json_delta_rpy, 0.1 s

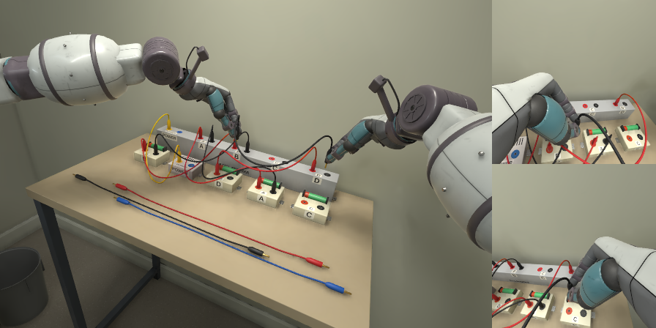R 919 -299 200, 2 60 -80, 100 -9 -4, 0, tips 19 46 153, 25 71 156, 8 56 78. L 916 -27 198, 2 -61 -79, -99 -10 5, 0, tips 18 -47 153, 24 -72 156, 9 -56 79. Base. Camera 260 -314 483, 82 30 -48, 40 -91 11

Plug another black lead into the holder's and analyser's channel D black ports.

{"right": {"position": {"x": 17.2, "y": -0.8, "z": 0.0}}, "left": {"position": {"x": 1.2, "y": 1.4, "z": -0.2}, "rotation": {"roll": 0.0, "pitch": 0.5, "yaw": 2.8}}}
